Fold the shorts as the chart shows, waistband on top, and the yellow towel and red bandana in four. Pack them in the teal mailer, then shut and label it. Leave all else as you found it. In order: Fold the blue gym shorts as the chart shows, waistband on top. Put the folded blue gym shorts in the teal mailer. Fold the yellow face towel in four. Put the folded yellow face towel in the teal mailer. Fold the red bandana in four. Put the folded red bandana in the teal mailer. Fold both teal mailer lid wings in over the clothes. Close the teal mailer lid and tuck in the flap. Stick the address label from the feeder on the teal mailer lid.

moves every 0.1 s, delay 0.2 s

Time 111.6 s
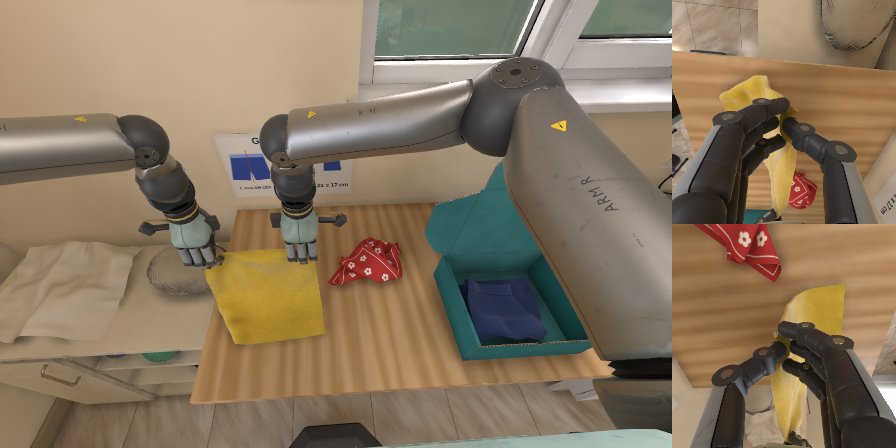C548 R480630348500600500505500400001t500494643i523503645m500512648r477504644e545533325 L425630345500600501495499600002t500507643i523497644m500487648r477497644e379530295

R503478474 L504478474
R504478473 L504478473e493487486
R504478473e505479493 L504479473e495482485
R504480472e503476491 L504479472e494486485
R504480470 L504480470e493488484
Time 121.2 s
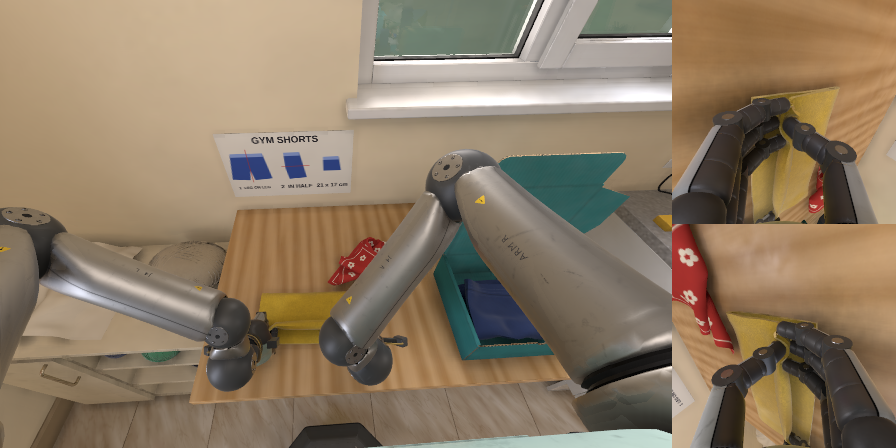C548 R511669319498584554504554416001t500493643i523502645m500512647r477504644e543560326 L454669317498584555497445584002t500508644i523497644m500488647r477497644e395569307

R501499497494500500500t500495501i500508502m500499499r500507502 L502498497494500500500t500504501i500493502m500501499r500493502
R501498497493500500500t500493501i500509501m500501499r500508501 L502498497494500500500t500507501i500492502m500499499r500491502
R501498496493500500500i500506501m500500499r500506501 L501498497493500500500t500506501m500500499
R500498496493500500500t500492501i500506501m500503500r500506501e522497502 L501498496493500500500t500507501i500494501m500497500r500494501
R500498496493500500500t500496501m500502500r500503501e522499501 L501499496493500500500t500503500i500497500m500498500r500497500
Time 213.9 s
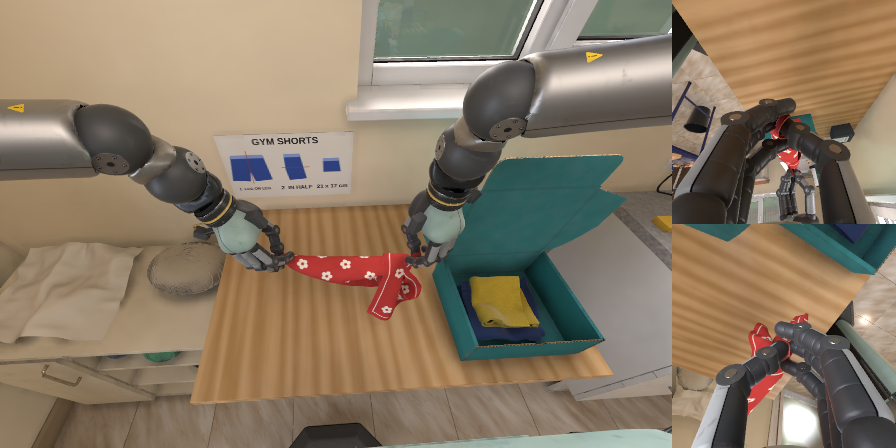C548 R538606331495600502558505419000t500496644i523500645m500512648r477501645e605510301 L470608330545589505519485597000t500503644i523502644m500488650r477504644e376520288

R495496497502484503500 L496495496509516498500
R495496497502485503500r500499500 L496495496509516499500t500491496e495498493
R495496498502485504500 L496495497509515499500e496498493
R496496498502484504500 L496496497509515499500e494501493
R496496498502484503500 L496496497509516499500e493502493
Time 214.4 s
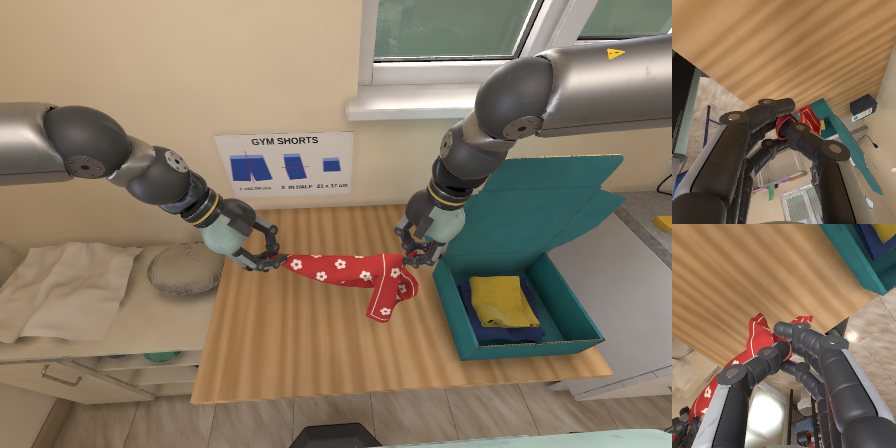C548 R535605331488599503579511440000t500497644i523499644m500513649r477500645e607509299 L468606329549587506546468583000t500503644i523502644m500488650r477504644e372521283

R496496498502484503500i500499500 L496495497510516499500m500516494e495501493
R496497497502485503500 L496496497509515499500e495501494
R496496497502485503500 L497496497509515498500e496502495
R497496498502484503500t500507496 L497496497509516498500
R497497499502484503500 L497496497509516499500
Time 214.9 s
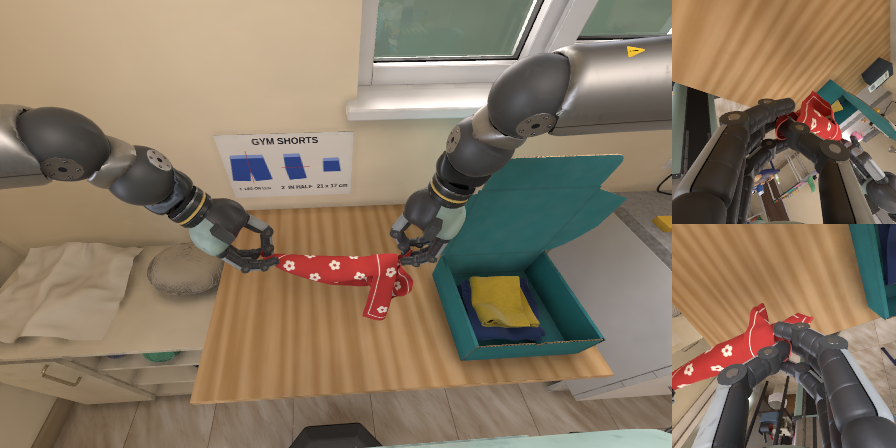C548 R532603330481598502592519467000t500498643i523499644m500513649r477500645e610510297 L465604328553585506567454559000t500502644i523501644m500488650r477504644e369521279

R497497498502485503500 L497496498510515499500
R497496498502484503500 L497496498510515499500
R497496498502484503500 L497496497509516499500
R498497498503485503500m500487495 L496496497509515499500e496508497
R498497498504486502500t500507497e501498497 L497496497510513500500e495509496
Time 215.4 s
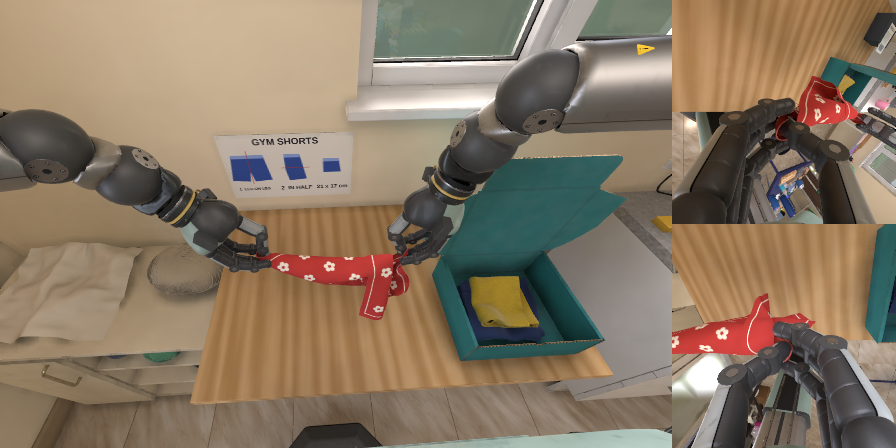C548 R530601330475597499597525497000t500498643i523498644m500513649r477500645e612511296 L464602327557582504579445527000t500502644i523501644m500488650r477503644e366523276

R498496497505486502500 L497496497510513500500e497504496
R497496497505486502500 L497496497510513500500
R498497498505487502500 L498497497510513500500
R498497499505487502500 L498497498510513500500
R498496499505486503500 L497496498510513500500
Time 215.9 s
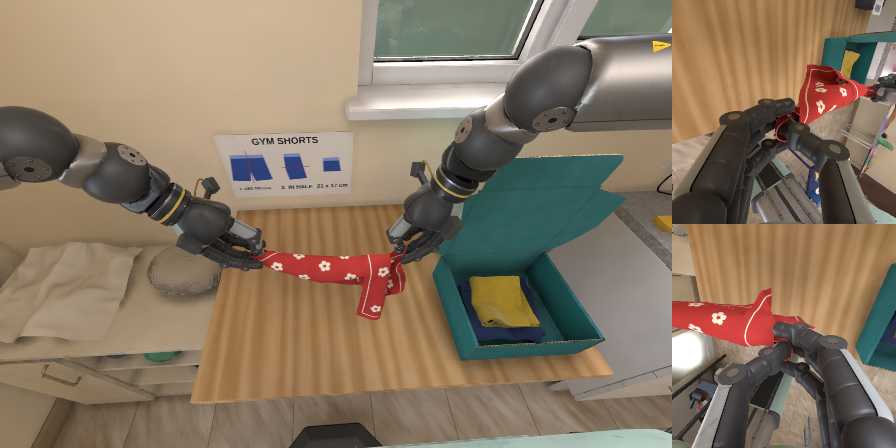C548 R529600329471596500593528525000t500498644i523498644m500513649r477500645e613510294 L462600326558581504581442495000t500502644i523501644m500488650r477503644e364525273

R498496498505486503500 L497496498510513500500
R499497497505486502500 L498497497510513499500
R498497497505486502500 L498497497510513499500
R498497498505486502500 L497497498510513500500
R498497498505486502500e500497498 L497497498510513500500
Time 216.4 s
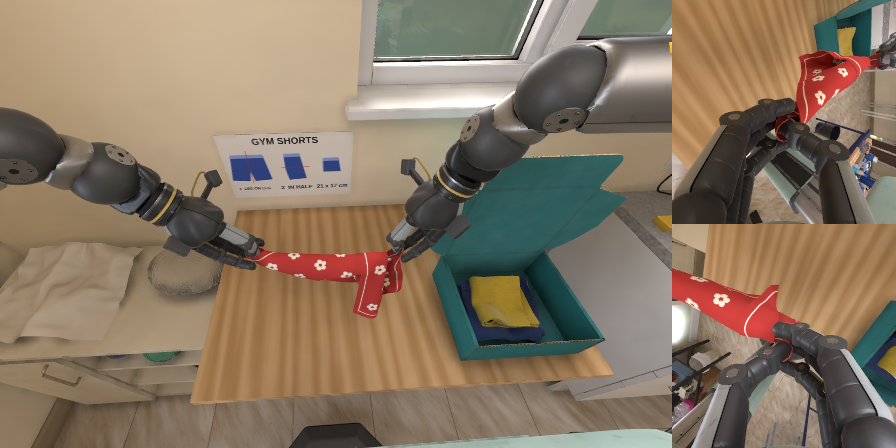C548 R527598329467594501581528552000t500498644i523498644m500513649r477500645e615511292 L460598325560580505575445464000t500502644i523501644m500488650r477503644e362526270

R499497498505486502500 L498497498510513500500
R499497498505486502500 L498496498511512500500
R499497498505487502500 L498496498511512500500
R499497499505487502500 L498497497510513500500e499497497
R499497499505486502500 L498497497510513500500
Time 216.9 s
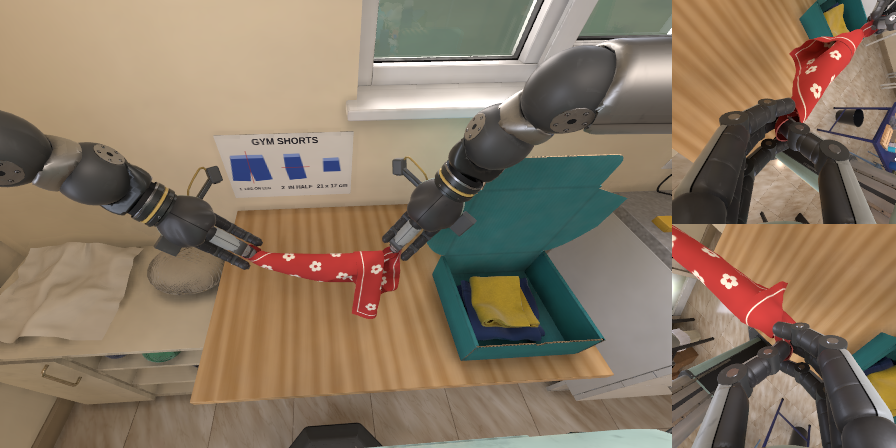C548 R526597328463593500563525574000t500498644i523498644m500513649r477500645e616511291 L459597325562578505563455437000t500502644i523501644m500488650r477503644e361527267

R500497499505486502500 L498497498510513500500
R500497498505486502500 L498498498510513500500
R499497498505487502500 L498498498509513500500
R499497498504489502500 L499497498508511500500e501494499
R500498499503490502500 L501498498507509500500e507478499
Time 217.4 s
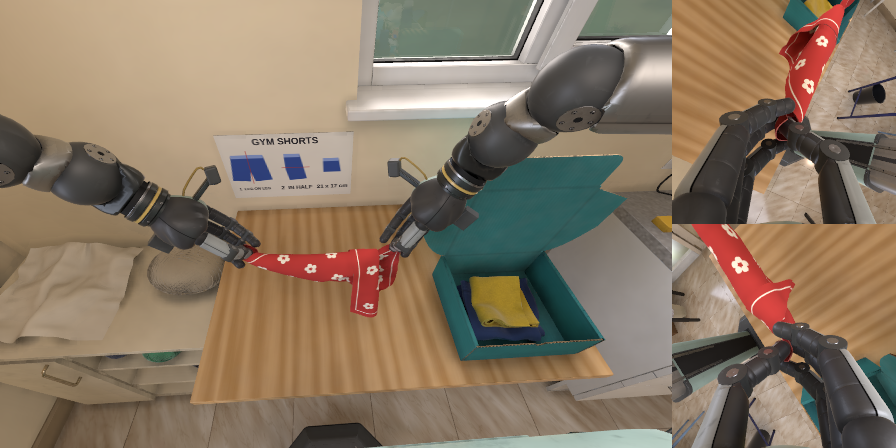C548 R525596328460592499540519590000t500498644i523498644m500513649r477500645e618512290 L458596324563577504544469416000t500502644i523501644m500488650r477503644e360527265

R501498499503491501500 L502498498505507500500e514460499
R501498499502495501500 L500498499503503500500e513466498
R501499499501498501500 L499498499
hold
hold
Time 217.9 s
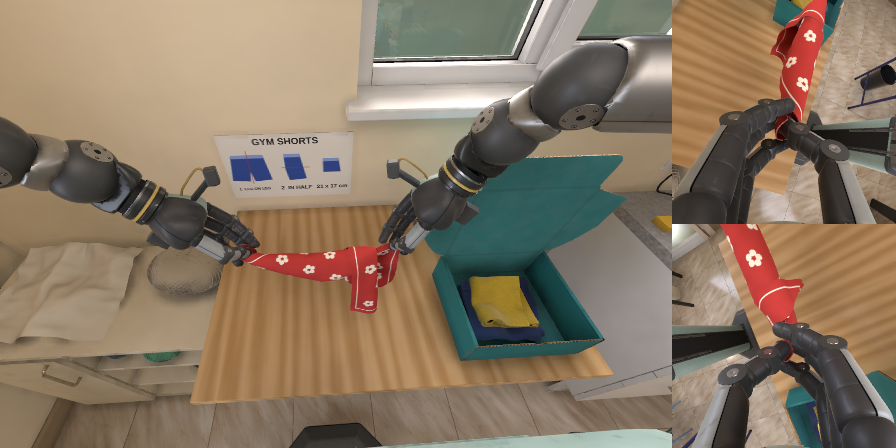C548 R525595328458590497526515595000t500498644i523498644m500513649r477500645e618512289 L457595324564577504533477408000t500502644i523501644m500488650r477503644e364514264

hold
hold
hold
hold
hold
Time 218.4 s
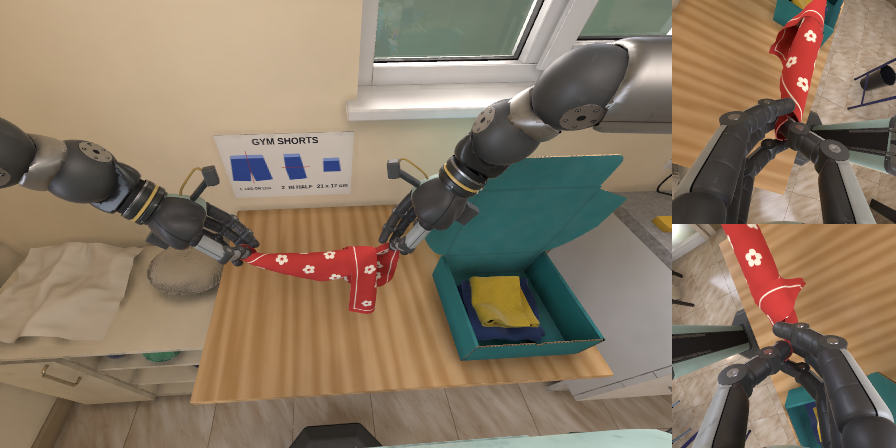C548 R525595328457590497526515596000t500498644i523498644m500513649r477500645e619513289 L457595324564577504533477409000t500502644i523501644m500488650r477503644e364514263

hold
hold
R501499518499504499500 L498500518497496500500e504505515
R501499538497507499500 L496500538493492500500e507511528
R499500550 L495501550e511513535
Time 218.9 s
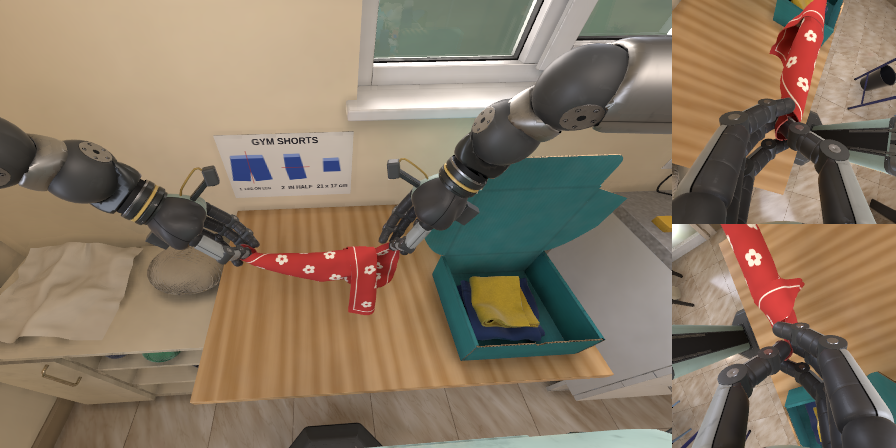C548 R525595329458591498526515595000t500498644i523498644m500513649r477500645e619513289 L457595325564577504534476409000t500502644i523501644m500488650r477503644e364514264

R498500546e477494520 L496501546498498500500
R500499509e494496503 L500499509e500508507
R503498467e514501486 L503497467e483516482
R504496444e523504479 L504495444e477521471
R504496443e521505480 L505495443e480520471
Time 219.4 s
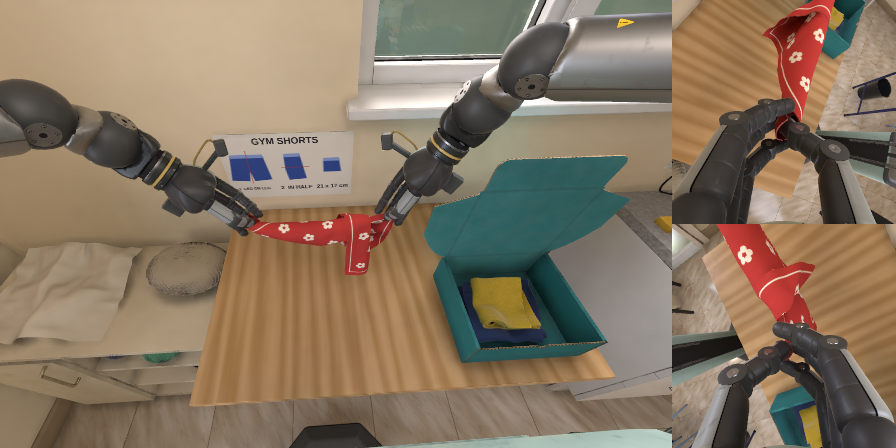C549 R525596343458591496531518593000t500498644i523498644m500513649r477500645e611510294 L456596339564577503540470413000t500502644i523501644m500488650r477503644e368519273

R503500457e515505485 L504499457
R502502477e508503492 L502501478
R500502510e496499505 L499502511
R498501539e484495517 L497501538
R497500551499500500500e477494523 L496500551
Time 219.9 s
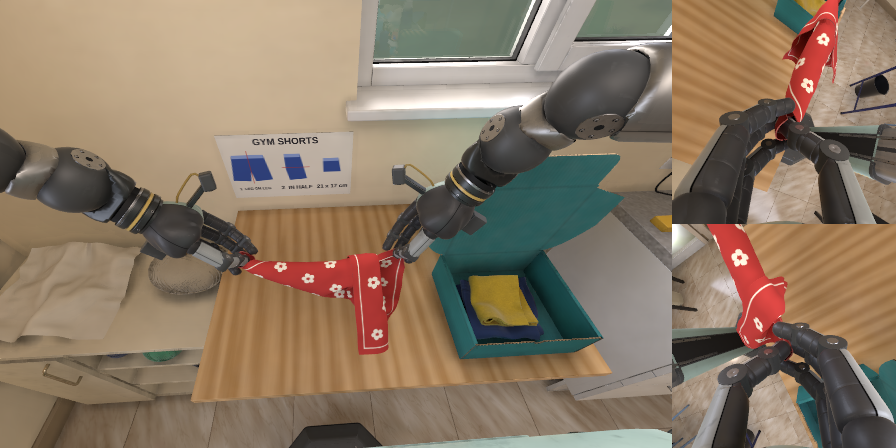C548 R526595325458591498532516593000t500498644i523498644m500513649r477500645e620513288 L457595321564577504540471413000t500502644i523501644m500488650r477503644e358528263

R497499551e476496523 L496500551e520485532
R497498541e479497520 L497499541e520483527
R498498526e483494513 L498498526e516486518
R501498493e499495497 L501497493e500494498
R503498461e517500484 L503498461e484509478
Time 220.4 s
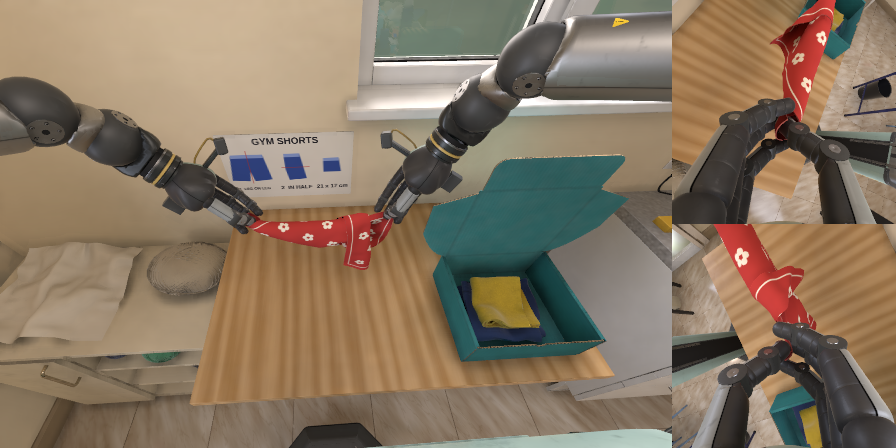C548 R525595348458591497532518593000t500498644i523498644m500513649r477500645e610510296 L456596344564577503540470413000t500502644i523501644m500488650r477503644e368521275

R504497447e523504479 L504498446e478518471
R504498449e521504480 L504498449e481519473
R503500467 L503499468e487515484
R501501488 L501500489
L500502499
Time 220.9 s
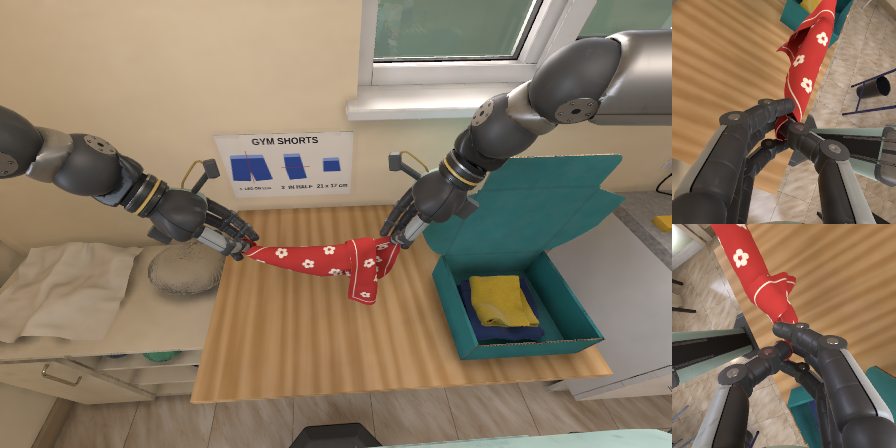C548 R526594330458591498532517593000t500498644i523498644m500513649r477500645e617510290 L457595326564577504540472413000t500502644i523501644m500488650r477503644e361525267

hold
L501499498
R501498496
hold
hold
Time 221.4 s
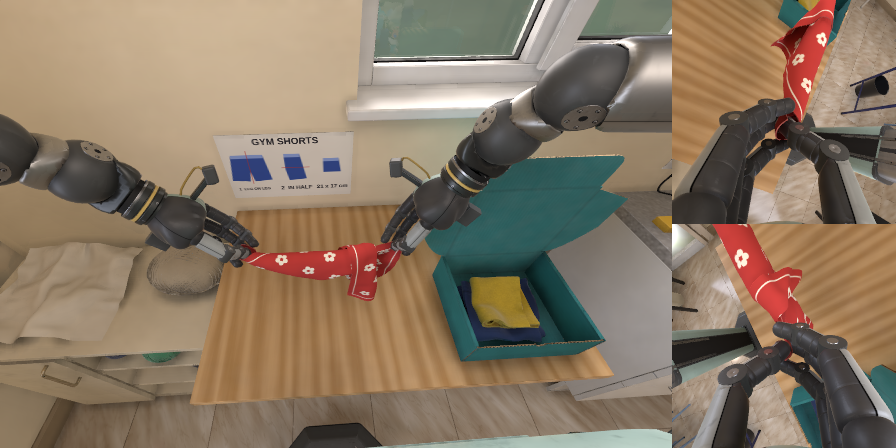C548 R526595328458591497532517593000t500498644i523498644m500513649r477500645e618510287 L457596324564577503540471413000t500502644i523501644m500488650r477503644e360527264

hold
hold
hold
hold
hold
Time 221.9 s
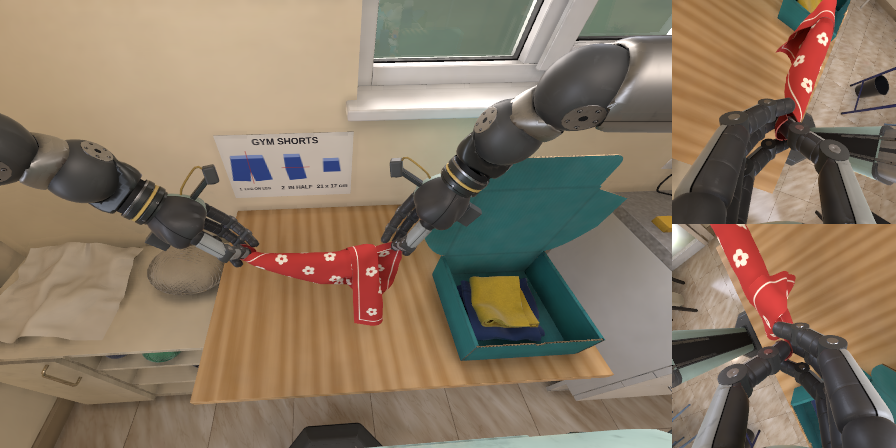C548 R526595328458591497532517593000t500498644i523498644m500513649r477500645e618511288 L457595324564577503540471413000t500502644i523501644m500488650r477503644e360527265

hold
hold
hold
hold
hold
